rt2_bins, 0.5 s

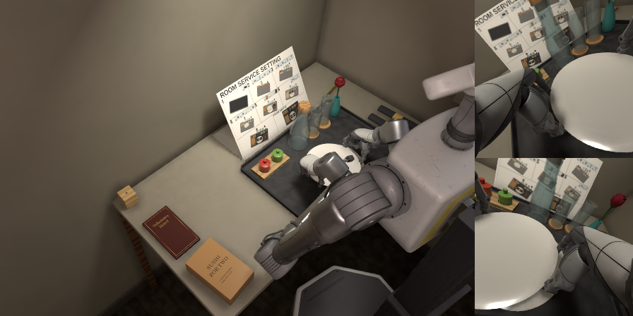R 422 -186 60, -2 17 -99, 100 -2 -2, 46, tips 12 8 134, 13 93 135, 7 48 71, -11 45 63. L 421 8 59, -2 -16 -99, -100 -5 3, 49, tips 11 -6 134, 14 -92 135, 7 -49 68, -11 -47 61. Base. Camera -196 722 1282, 53 -33 -78, -53 -85 0

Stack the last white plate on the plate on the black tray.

0 133 99 110 128 128 125 177 127 123 128 127 132 128 128 128 129 128 128 127 136 99 110 128 128 125 173 128 128 128 128 128 128 128 128 128 128 128 128 128 128 128
